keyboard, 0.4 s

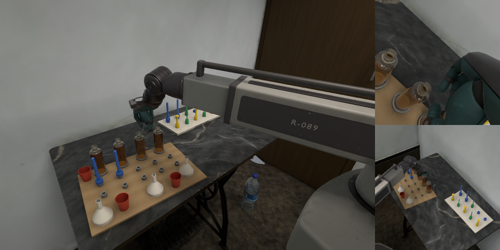R -158 355 611, 4 100 -3, -66 5 75, 6, tips 17 30 104, 18 66 105, 7 37 86, -8 32 78, -18 32 70. Base. Camera 499, 1 48 88, 100 -1 0

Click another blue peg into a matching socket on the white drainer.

> a52 f4 s76 e1
